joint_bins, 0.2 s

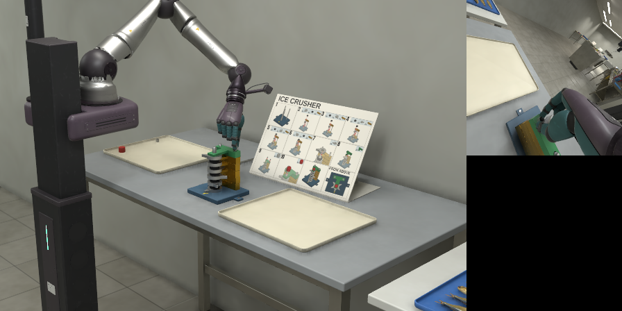R joints -8 60 -51 99 13 55 109, 374 -285 165, 0 0 -100, -86 -51 0, 1, tips 16 36 124, 17 58 125, 7 45 63, -10 43 56, -22 42 51. Torso joints 861. Base. Camera -1142 -1862 813, 66 69 -30, 72 -69 0

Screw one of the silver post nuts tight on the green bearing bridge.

148 139 126 102 154 177 174 0 128 128 128 128 128 128 128 128 128 128 128 128 128 128 128 128 128 128 128
